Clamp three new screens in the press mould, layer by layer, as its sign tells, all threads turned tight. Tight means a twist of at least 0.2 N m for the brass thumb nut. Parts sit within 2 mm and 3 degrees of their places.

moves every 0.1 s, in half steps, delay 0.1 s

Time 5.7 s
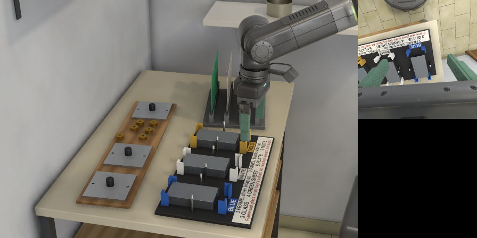C528 R543669566500600500461500408110e621564551

hold
B501496500
B503487500
B506474500
B508461500
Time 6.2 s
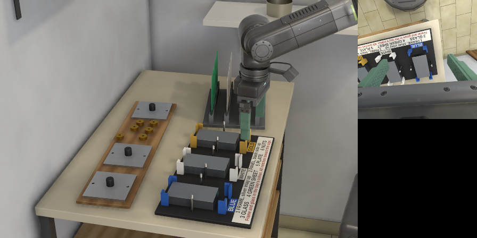C528 R543669569500600500461500408110e621564553

B510451501
B512444501
R500500500 B513440501
B513439500
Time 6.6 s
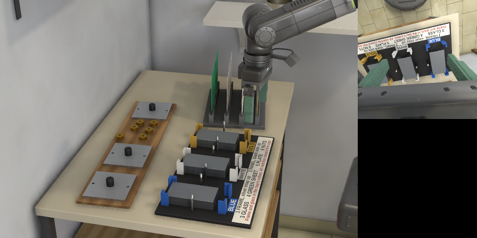C528 R548669591500600500462500408110e625564573

B512442500
B511447500
B510455501
B508465501
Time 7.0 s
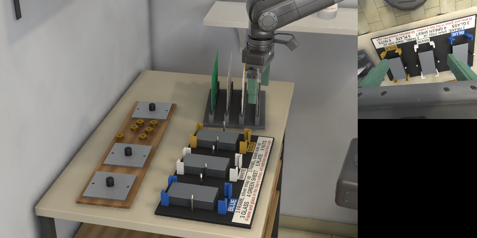C528 R552670616500600500462500408110e630564599

B505478500
B502491500
hold
hold
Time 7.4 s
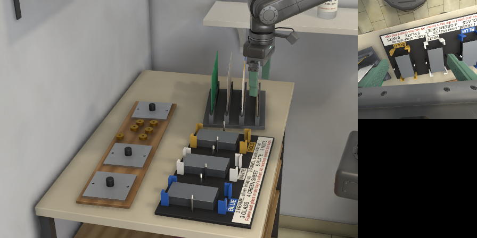C528 R554670624500600500462500408110e632564610

hold
hold
R501502510500504500460
R500504521500510500460
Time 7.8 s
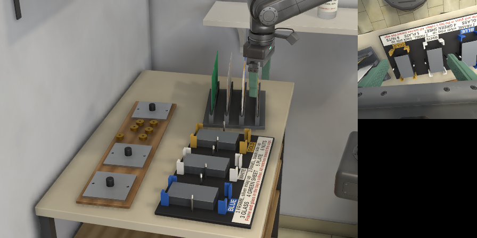C528 R553670624500600500461500408110e632564609

R498506538500520500460
R497508552500528500460
R498512562500532500460
R497512568500536500460
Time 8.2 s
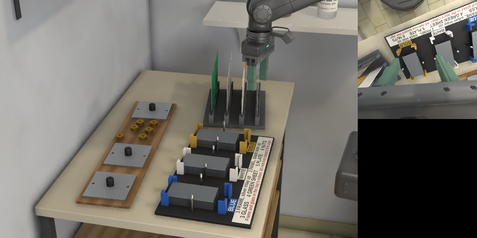C528 R553671633500600500447500415055e629564610

R497512571502538499480
R497512571502536499500
R497514571501536502500
R497512571501538502500
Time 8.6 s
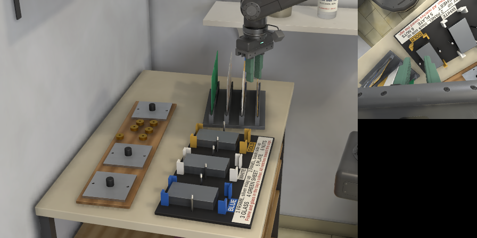C528 R552674649501600500425500433024e622565614

R498512569502538499500
R497512568502536499500
R496512569501536502500
R497512571501536502500
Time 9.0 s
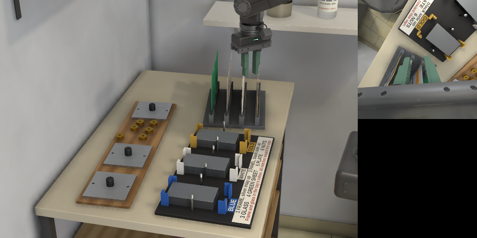C528 R551677664501600500410501457024e615567619

R498512569500536500500
R497512568500536500500
R497512568503536500500
R498512569503536500500
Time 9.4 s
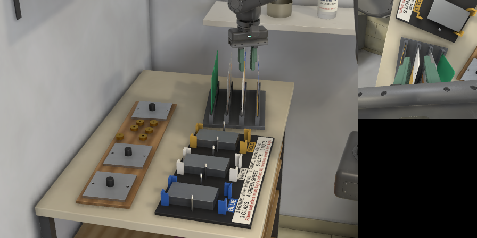C528 R550680680500600499401500484024e608570627

R497512565500534500500
R498510557500530500500
R498506541501522502500
R501504526501514502500
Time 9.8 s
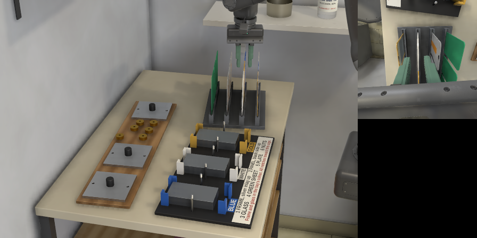C528 R549683693500600500400500508024e603574635

hold
R501498502
hold
hold
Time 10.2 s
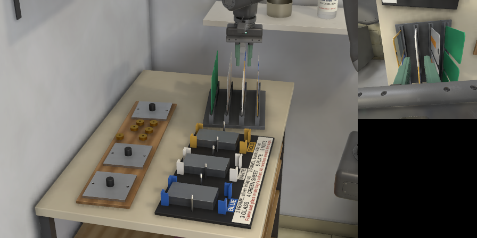C528 R549683696500600500401500512024e602575638

R502498499500502500500
hold
R502508499
R503524497
